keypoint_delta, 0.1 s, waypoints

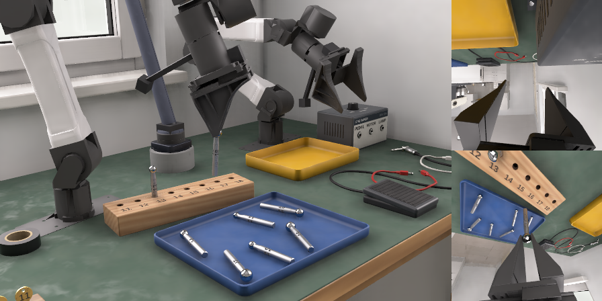R -26 203 845, 37 93 -5, 13 0 99, 17. L 281 231 1170, 56 50 -65, 81 -21 54, 75. Camera 357, -1 28 96, 100 3 0

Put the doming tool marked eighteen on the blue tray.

R493507449486505505488504495 L500500500
